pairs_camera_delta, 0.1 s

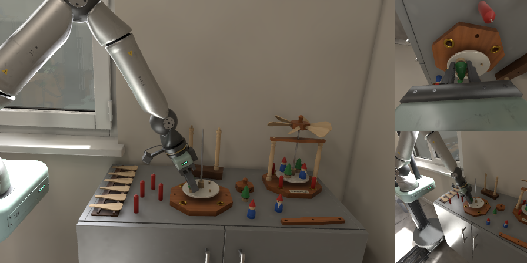R -15 163 952, 35 86 37, -30 -27 92, 27. Camera 492, 5 -96 -29

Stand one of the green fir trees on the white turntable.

position x=+0 y=+0 z=+0 grip=+15
